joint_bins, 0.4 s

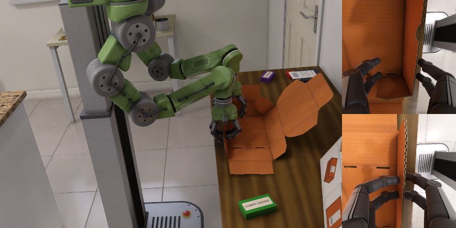R joints -24 -42 64 81 134 129 -22, 349 -79 34, 1 0 -100, -100 -1 -1, 6, tips 18 -6 125, 18 16 143, -18 8 128, -18 -7 130. L joints -21 -28 54 84 122 145 140, 376 83 50, -4 1 -100, -100 6 4, 80, tips 19 48 147, 18 -48 146, -18 -48 146, -18 48 146. Torso joints 734. Base. Camera 295 -1319 849, -10 87 -49, 99 6 -11

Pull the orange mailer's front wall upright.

128 126 131 126 129 126 129 10 128 128 128 128 128 128 128 128 128 128 128 128 130 146 100 124 148 101 146 161 128 128 128 128 128 128 128 128 128 128 128 128 128 128 128 128
